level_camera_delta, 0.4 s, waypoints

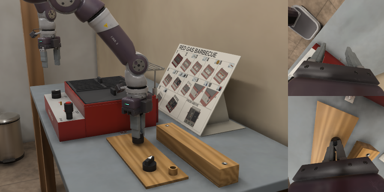R -25 394 979, 0 100 0, 61 0 79, 11. L -434 261 1515, -1 100 -1, 54 1 84, 64. Base. Camera 439, 0 27 96, 100 2 0

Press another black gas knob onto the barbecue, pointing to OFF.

R471420521499489501489 L500500500
